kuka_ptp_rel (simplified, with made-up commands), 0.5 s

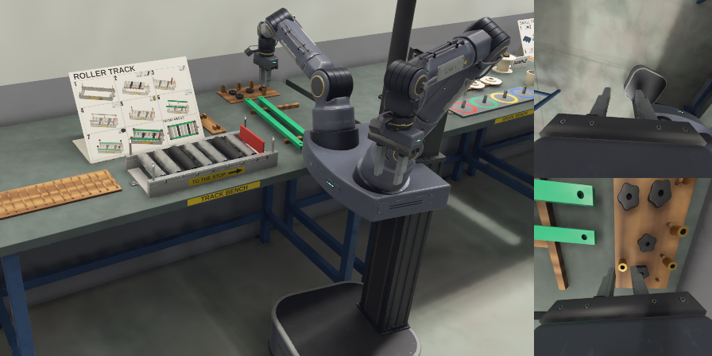R joints 79 51 -36 45 32 70 -120, 34 -801 63, 0 1 -100, 26 -97 -1, 26. L joints -16 -15 -38 99 -27 85 -1, 267 446 333, 0 0 -100, 34 -94 0, 43. Torso joints 581. Base. Camera 1012 1426 981, -36 -79 -49, -92 38 6

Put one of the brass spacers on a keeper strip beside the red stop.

R: PTP_REL {A1 0.03, A2 0.79, A3 0.35, A4 0.40, A5 0.11, A6 -1.18, A7 -0.10}
